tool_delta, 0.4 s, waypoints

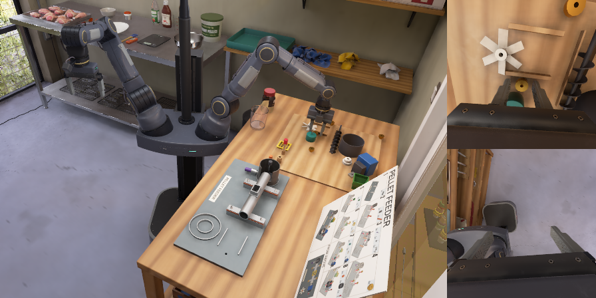R -507 661 1155, 0 100 0, -100 0 6, 110. L 483 881 1266, 0 100 0, 92 0 -38, 41. Base. Camera 910, 3 62 78, 100 -5 0

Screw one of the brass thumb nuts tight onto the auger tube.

R500500500 L499501500500500500460
